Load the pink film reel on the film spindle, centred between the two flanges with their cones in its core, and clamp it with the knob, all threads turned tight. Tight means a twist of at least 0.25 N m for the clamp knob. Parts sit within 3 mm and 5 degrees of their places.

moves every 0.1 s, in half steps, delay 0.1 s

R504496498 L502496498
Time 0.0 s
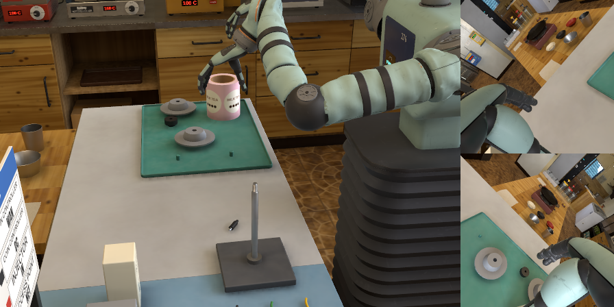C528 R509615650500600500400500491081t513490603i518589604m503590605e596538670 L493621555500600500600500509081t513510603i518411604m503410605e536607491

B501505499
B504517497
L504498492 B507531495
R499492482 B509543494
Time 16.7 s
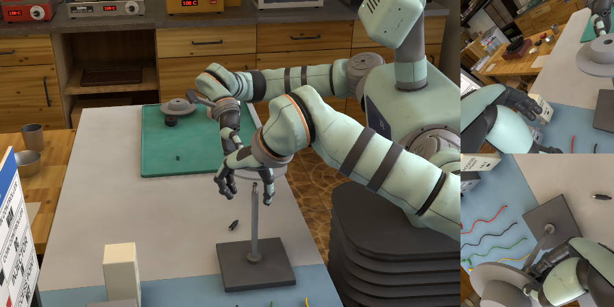C528 R504636497539498408501600498000t512531603i518542603m504544603e513637602 L506622437508598516589500454050t513492605i518429605m504430605e585608393

R504518502507500491500
R504522502507500491500t508536476i498483490
R504522500506500494500
R504520502
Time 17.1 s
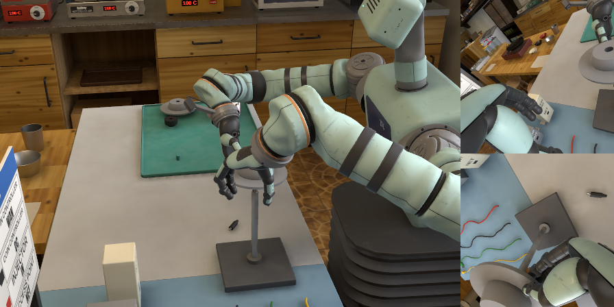C528 R504641496539501408507600504000t512531603i518542603m504544603e513638601 L506622437508598516589500454050t513492605i518429605m504430605e585608393

R502518502
R502516502
R502514502
R502508504
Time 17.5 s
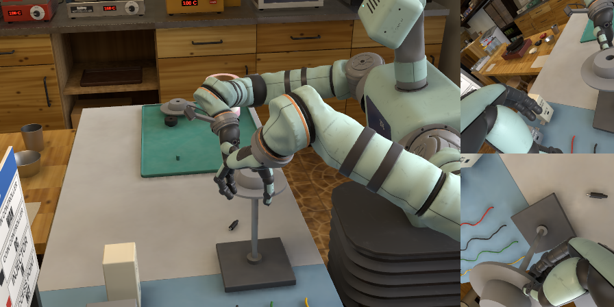C528 R504645496539501408507600504000t513531603i518542603m504544603e514640601 L506622437508598516589500454050t513492605i518429605m504430605e585608393

hold
hold
R502496502
Rt506530484i498487494m500495498
R502498502t502511496i499496498m500498499
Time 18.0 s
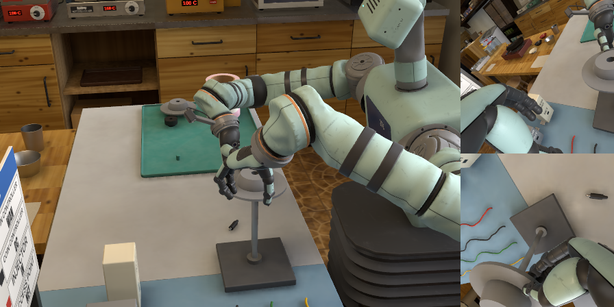C528 R504646496539501408507600504000t513531603i518542603m504544603e514641602 L506622437508598516589500454050t513492605i518429605m504430605e585608393

R502500502t500499500i500501500m500501500
R502502502t500499500i500501500m500501500
R502502502t500499500i500502500m500502500
R502506502t500499499i500502500m500503500
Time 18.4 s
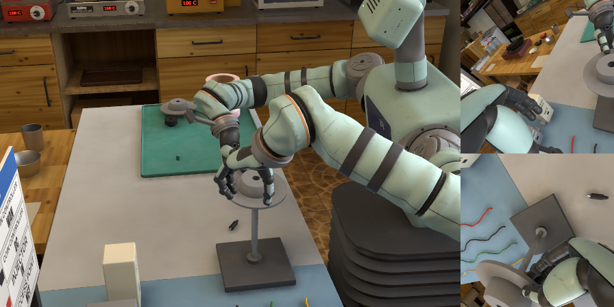C528 R504646496539501408507600504003t512529604i518543604m505545603e514641601 L506622437508598516589500454050t513492605i518429605m504430605e585608393

R502512502t500496499i500506500m500506500
R504520502t500496500i500508501m500506501
R504528502i499509501m499505501
R502538502i499505501m499503501
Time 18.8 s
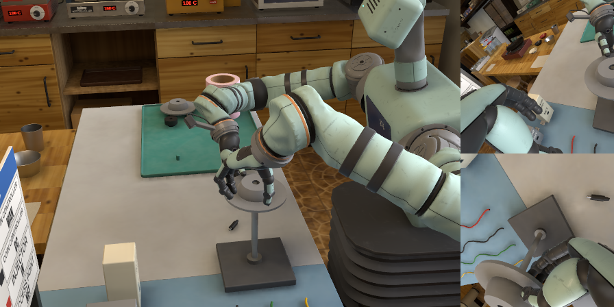C528 R504651496539501408507600504013t512525603i518550604m505551604e515644602 L506622437508598516589500454050t513492605i518429605m504430605e585608393

R502546502504500502500m499502501e508530495
R502548502515498507500t501500501
R502544502523496514500m499501501
R500542502527496518500
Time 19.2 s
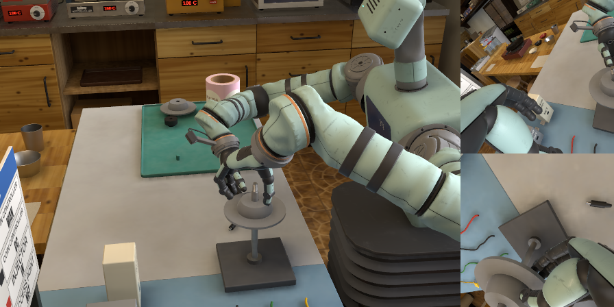C528 R504660496540506408505599509017t512524604i517554605m504554605e516648601 L505622437508598516589500454050t513492605i518429605m504430605e585608393

R500542502529498520500t500501500
R502542502531498520500m500499500
R502542500531496520500
R500542500529496520500
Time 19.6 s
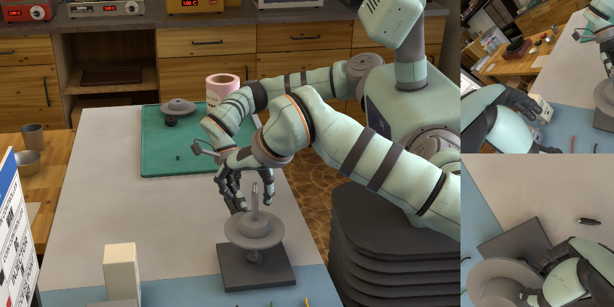C528 R504671496540531414491595530017t513525605i517554605m503555606e513642597 L506622437508598516589500454050t513492605i518429605m504430605e585608393

R502540500527498518500i501499500
R502534502521498513500m501499499e494480474
R502526504513498507500e497486484
R502518504
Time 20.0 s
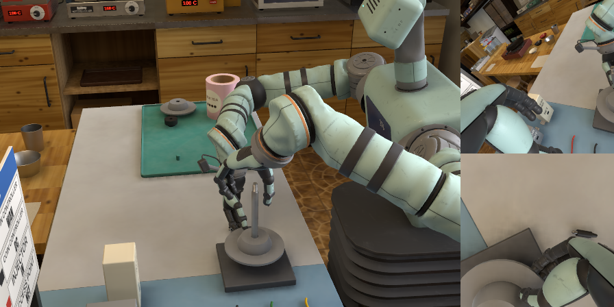C528 R504682496537552423479585548017t513525604i518554605m503554606e512638591 L506622437508598516589500454050t513492605i518429605m504430605e585607393

R502514502
R502506502500502502500i499499500
R502500502i499500500
hold
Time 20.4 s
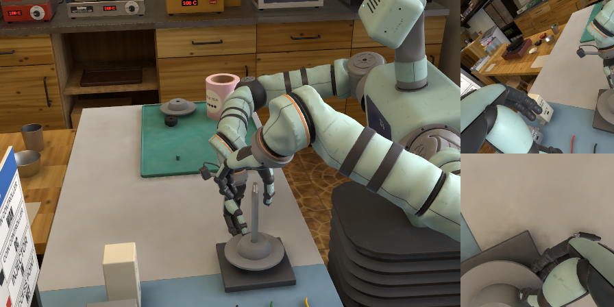C528 R504686496536555424477584550016t513525604i518553605m504554605e512638590 L506622437508598516589500454050t513492605i518429605m504430605e585607393

hold
R495496514
R490494529
R487486537
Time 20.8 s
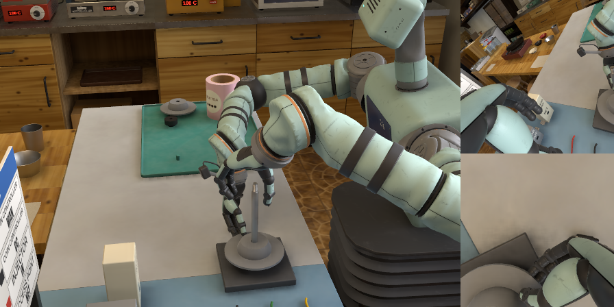C528 R503685499535555424477584550016t513525604i517554605m504554605e512638592 L506622437508598516589500454050t513492605i518429605m504430605e585607393

R483474541t500497500i500503500m500503500
R482454551t500491500i500509500m500509500
R483440565502500500500t500489500i500511500m500511500
R488450583510500503500
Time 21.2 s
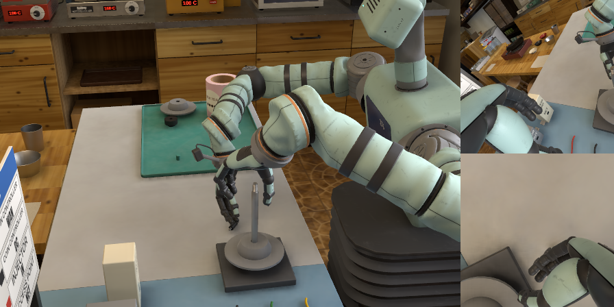C528 R499678509535555424477584550025t513521604i517558605m504559605e512634599 L505622437508598516589500454050t513492605i518429605m504430605e585607393

R495466595516502505500
R499478600518502505500e520466561
R499484602521502507500e524470558
R499486604521502507500e530468560
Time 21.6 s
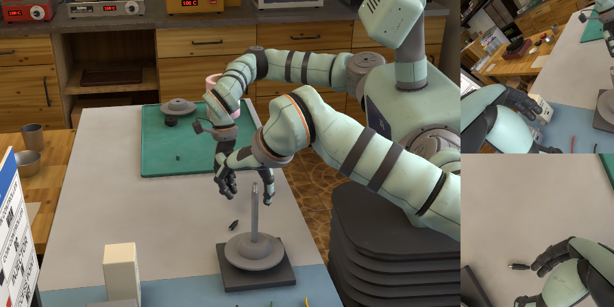C528 R497672529531565430475576560038t513514604i517565605m504565605e516624613 L506622437508598516589500454050t513492605i518429605m504430605e585608393

R501484604520502505500e534468558
R501484604520502505500e536470554
R501486604521502507500e540472551
R501486602521504507500e541474547
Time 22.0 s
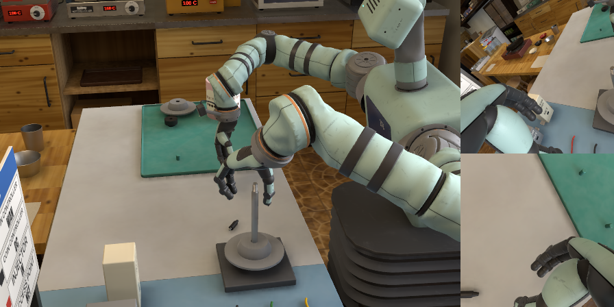C528 R497670553526576440473565571039t513514604i517565605m504565605e524617627 L506622437508598516589500454050t513492605i518429605m504430605e585608393

R501486604521504507500
R501486604520502505500
R499484602520502505500
R499486602523502506500
